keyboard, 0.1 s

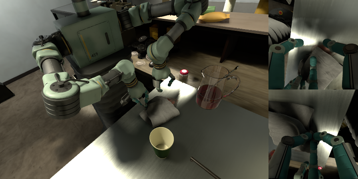R -30 560 490, 28 96 0, -25 7 97, 6, tips 0 -12 146, 9 3 145, -9 7 146. L 85 534 584, 11 99 11, 99 -11 -1, 50, tips 0 33 147, 29 -17 146, -29 -16 147. Camera 1519, -10 68 73, 99 15 0

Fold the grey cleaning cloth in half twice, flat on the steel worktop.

R> r1 s7 i1 q1 x6
